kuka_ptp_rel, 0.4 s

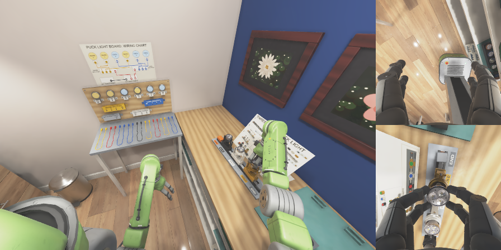R joints 8 32 35 45 122 145 -19, 633 -276 173, 0 -1 -100, -68 73 -1, 33, tips 19 -24 146, 18 25 146, -18 23 146, -18 -23 146. L joints 8 -27 49 94 67 -156 148, 391 244 78, 0 0 -100, 0 -100 0, 126, tips 18 74 147, 18 -74 147, -18 -74 147, -18 74 147. Torso joints 775. Base. Camera 118 19 795, 77 17 -62, 22 -98 0

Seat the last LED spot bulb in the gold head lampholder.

R: PTP_REL {A1 -0.12, A2 0.08, A3 -2.09, A4 0.78, A5 1.43, A6 -2.35, A7 1.50}
R: GRIP(17.4)
